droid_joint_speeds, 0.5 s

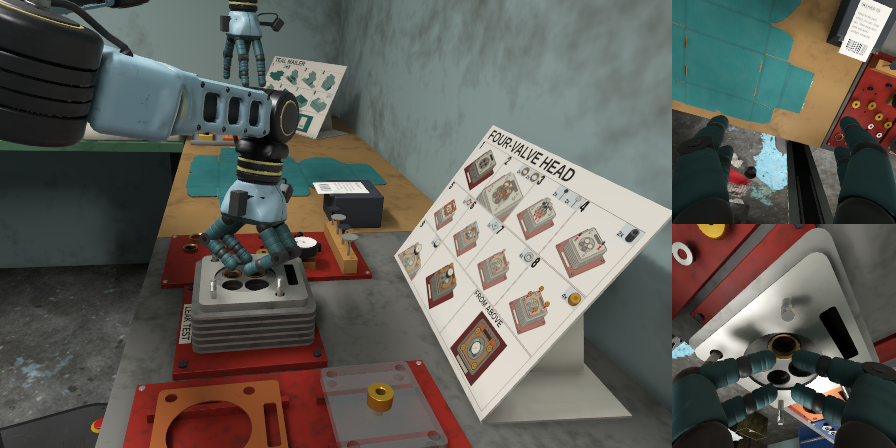R joints 50 80 -67 118 -103 91 -90, 349 -371 882, -17 -13 -98, 61 -79 0, 12, tips 19 -14 108, 19 14 108, -19 14 107, -19 -14 108. L joints 104 32 -90 84 -79 98 -37, 518 134 1090, 0 0 -100, 0 -100 0, 112, tips 19 66 131, 19 -66 131, -19 -66 131, -19 66 131. Torso joints 715. Base. Camera 155 -934 1213, 47 80 -38, 87 -48 7

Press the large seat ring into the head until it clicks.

[-0.04, -0.02, -0.03, -0.03, -0.05, -0.06, 0.00, 0.90, 0.000, -0.001, 0.003, 0.000, 0.003, 0.005, 0.000, 0.002, 0.005, 0.000, -0.002, 0.005, 0.00, 0.00, 0.00, 0.00, 0.00, 0.00, 0.00, 0.00, 0.000, 0.000, 0.000, 0.000, 0.000, 0.000, 0.000, 0.000, 0.000, 0.000, 0.000, 0.000, 0.000, 0.000, 0.000, 0.000]
